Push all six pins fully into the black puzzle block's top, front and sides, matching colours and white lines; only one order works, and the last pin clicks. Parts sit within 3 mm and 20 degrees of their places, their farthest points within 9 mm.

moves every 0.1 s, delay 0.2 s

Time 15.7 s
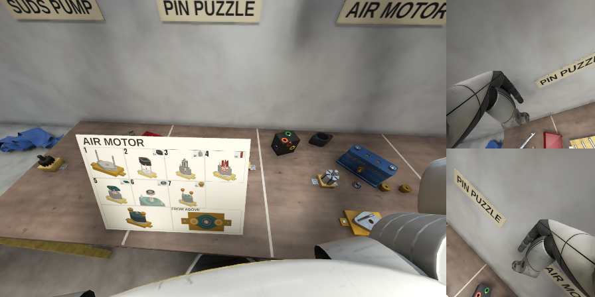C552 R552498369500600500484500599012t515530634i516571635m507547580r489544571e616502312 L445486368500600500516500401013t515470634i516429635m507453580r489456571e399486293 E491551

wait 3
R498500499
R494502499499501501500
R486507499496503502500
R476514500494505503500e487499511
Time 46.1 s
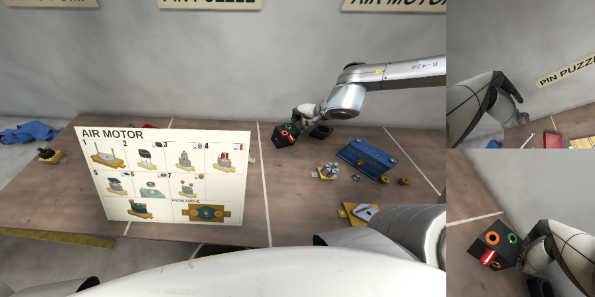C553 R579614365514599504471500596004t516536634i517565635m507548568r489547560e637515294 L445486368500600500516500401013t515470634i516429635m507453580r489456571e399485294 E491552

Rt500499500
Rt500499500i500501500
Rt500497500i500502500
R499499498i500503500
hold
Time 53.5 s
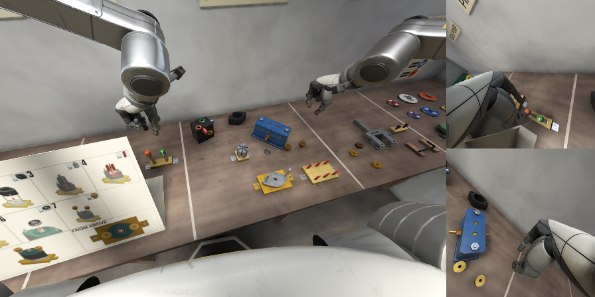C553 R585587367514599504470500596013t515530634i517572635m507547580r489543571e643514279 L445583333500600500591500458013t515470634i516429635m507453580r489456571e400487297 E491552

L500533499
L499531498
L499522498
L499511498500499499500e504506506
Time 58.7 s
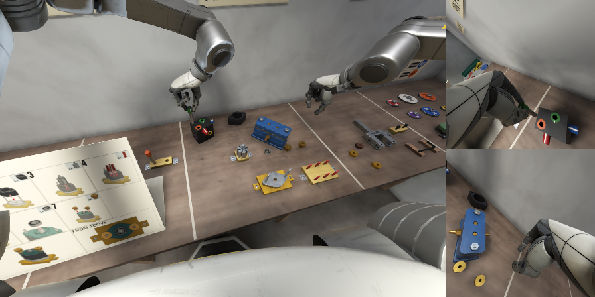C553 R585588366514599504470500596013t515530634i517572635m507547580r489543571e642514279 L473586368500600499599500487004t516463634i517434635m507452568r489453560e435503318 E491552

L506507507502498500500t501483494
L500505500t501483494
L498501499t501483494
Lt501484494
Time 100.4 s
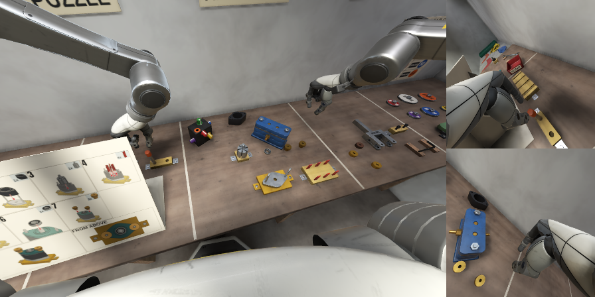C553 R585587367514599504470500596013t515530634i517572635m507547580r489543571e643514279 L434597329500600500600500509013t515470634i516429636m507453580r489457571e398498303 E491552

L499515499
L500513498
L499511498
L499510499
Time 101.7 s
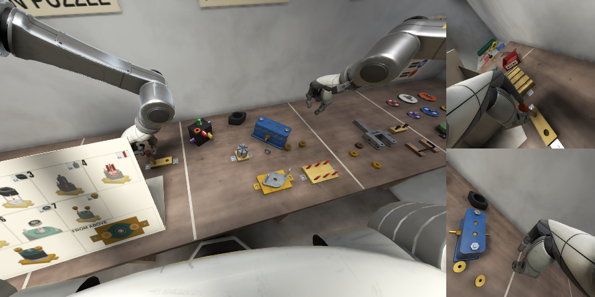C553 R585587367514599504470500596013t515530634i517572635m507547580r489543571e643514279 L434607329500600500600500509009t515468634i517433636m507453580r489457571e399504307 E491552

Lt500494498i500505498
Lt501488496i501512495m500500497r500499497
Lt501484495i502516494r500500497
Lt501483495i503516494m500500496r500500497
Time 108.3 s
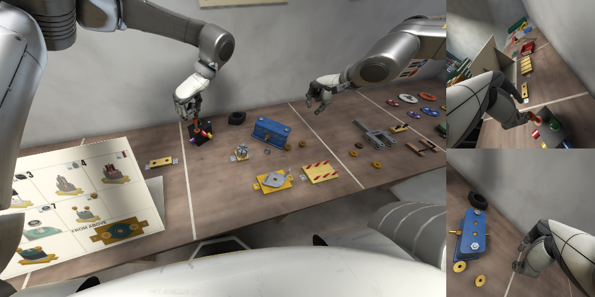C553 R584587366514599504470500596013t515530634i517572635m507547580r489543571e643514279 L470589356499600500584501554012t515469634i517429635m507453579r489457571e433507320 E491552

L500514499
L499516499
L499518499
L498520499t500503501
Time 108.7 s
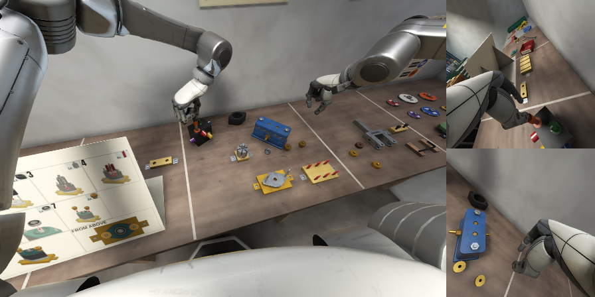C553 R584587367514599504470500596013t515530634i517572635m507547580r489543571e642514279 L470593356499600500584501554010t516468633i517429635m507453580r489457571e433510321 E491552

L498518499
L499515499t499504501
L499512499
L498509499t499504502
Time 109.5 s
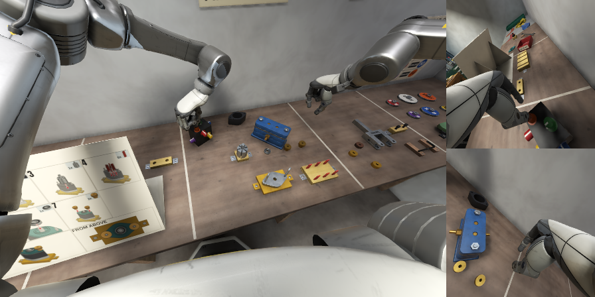C553 R584587367514599504470500596013t515530634i517572635m507547580r489543571e642514280 L470601357500600501584500554010t516468634i517429635m507453580r489457571e433514323 E491552

L498499499
L499490500t499506501
L500480499
L498473498t500499500
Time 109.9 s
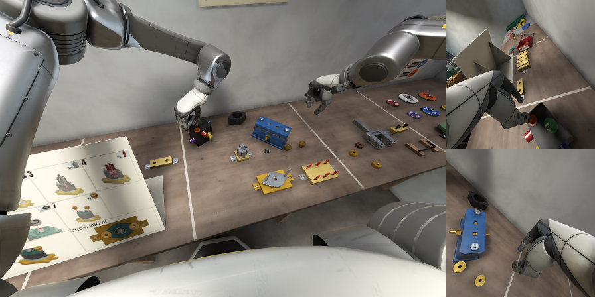C553 R584587367514599504470500596013t515530634i517572635m507547580r489543571e642514279 L470599356499600500584501554015t515472635i517429635m507453580r489457571e433513322 E491552

L495471496t500498499i499498500
L485473495t500501499i500495500
L475476492t499506499i500492500
L467479491t499509500i500490500e476483488
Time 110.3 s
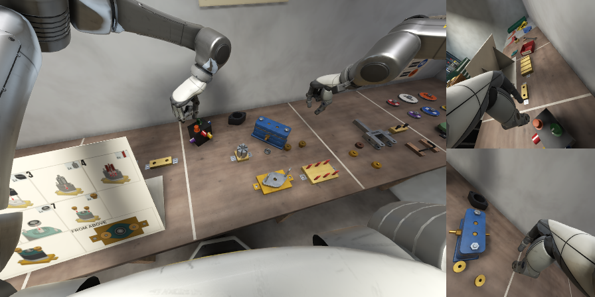C553 R584587366514599504470500596013t515530634i517572635m507547580r489543571e642514279 L467588355499600500584501554016t515472634i516427635m507453580r489457571e430506319 E491552

L465480490t499508500i500492500e474483486
L466482489e474486486
L468483490
L476488492
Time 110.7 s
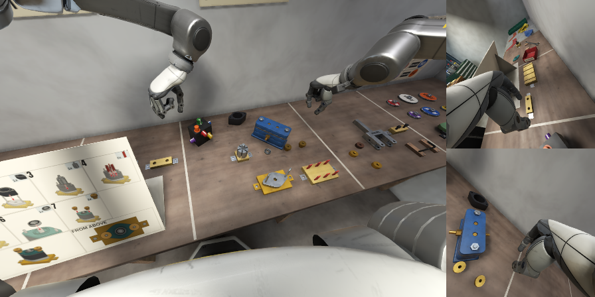C553 R585587366514599504470500596013t515530634i517572635m507547580r489543571e643514279 L453579351499600500584500554030t513481634i517417635m507453580r489457571e418498312 E491552

L484492495
L492496497
hold
hold
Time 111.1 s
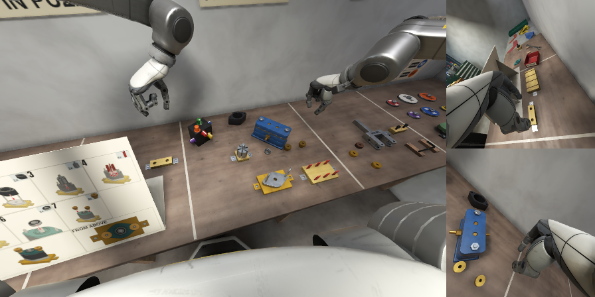C553 R585587367514599504470500596013t515530634i517572635m507547580r489543571e643514279 L446576349499600500584501554031t513482634i517417635m507453580r489457571e412496308 E491552

L499499499
hold
hold
hold
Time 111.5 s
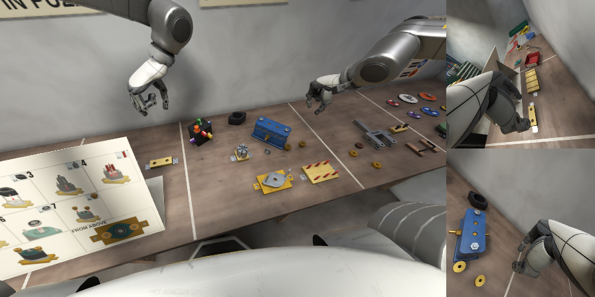C553 R585587366514599504470500596013t515530634i517572635m507547580r489543571e643514279 L446575349499600500584501554031t513482634i517417635m507453580r489457571e412496308 E491552

hold
hold
hold
hold
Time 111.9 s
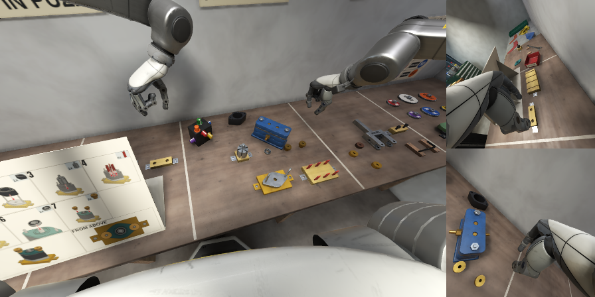C553 R585587366514599504470500596013t515530634i517572635m507547580r489543571e643514279 L446575349499600500584501554031t513482634i517417635m507453580r489457571e412496308 E491552

hold
hold
hold
hold
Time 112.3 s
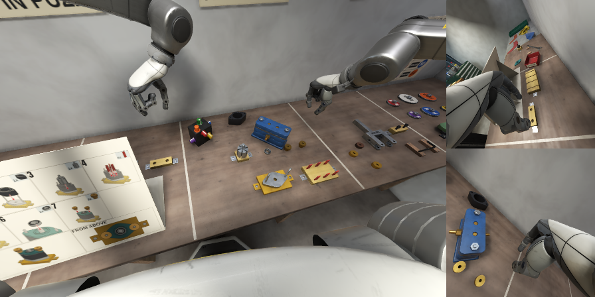C553 R585587366514599504470500596013t515530634i517572635m507547580r489543571e643514279 L446575349499600500584501554031t513482634i517417635m507453580r489457571e412496308 E491552

done
